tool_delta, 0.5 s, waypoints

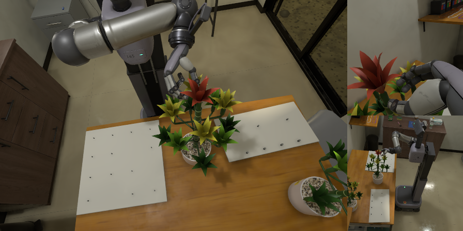R 10 357 256, 49 57 -66, -84 9 -54, 22, tips 14 21 104, 21 57 105, 5 56 105, -9 35 51. Base. Camera 807, -8 88 47, 100 9 0

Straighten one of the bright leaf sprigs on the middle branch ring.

R474575412549497457506t499498500i499503500m500503499r500499505 B500500500
